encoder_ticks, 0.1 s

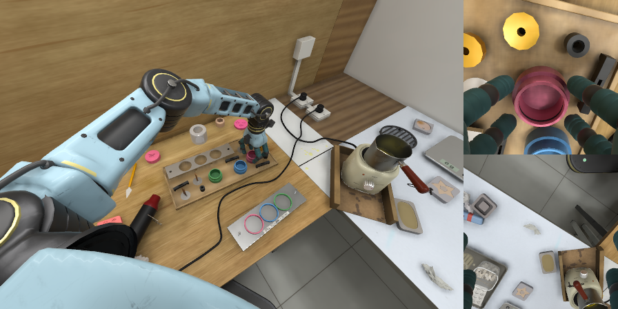R joints 36 136 -10 110 138 -104 -83, 271 -412 470, 0 0 -100, 0 100 0, 112, tips 19 -66 131, 19 66 131, -19 66 131, -19 -66 131. L joints 89 16 -125 55 -68 61 -82, 580 163 41, -1 0 -100, -43 -90 1, 41, tips 19 28 132, 19 -29 131, -19 -29 131, -19 29 131. Torso joints 684. Base. Head 26 51. Camera 121 32 628, 56 27 -78, 44 -90 0
2455,3600,1935,3305,3615,864,1108,112,19,-66,131,19,66,131,-19,66,131,-19,-66,131,3059,2231,621,2669,1276,2743,1111,41,19,28,132,19,-29,131,-19,-29,131,-19,29,131,684,0,0,2048,2341,2634

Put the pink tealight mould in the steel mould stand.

2455,3599,1934,3305,3615,864,1108,112,19,-66,131,19,66,131,-19,66,131,-19,-66,131,3055,2229,620,2666,1274,2738,1112,41,19,29,132,19,-29,131,-19,-29,131,-19,29,132,684,0,0,2048,2341,2634
